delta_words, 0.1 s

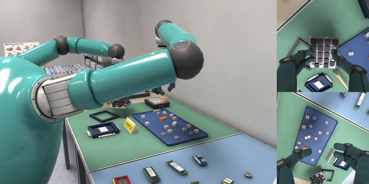R 96 245 892, 0 100 0, -63 0 -78, 51, tips 0 -35 132, 12 33 133, -12 33 133. L -98 338 1109, 1 100 1, 97 -1 -26, 50, tips 0 34 145, 12 -34 146, -12 -34 146. Base. Camera 417, -1 26 97, 100 3 0

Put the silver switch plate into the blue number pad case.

R right 0 close 1t500500500i500500500m500500500 L left 19 down 1 near 50 cw 13 close 15t500491498i500508499m500508499 B500500500
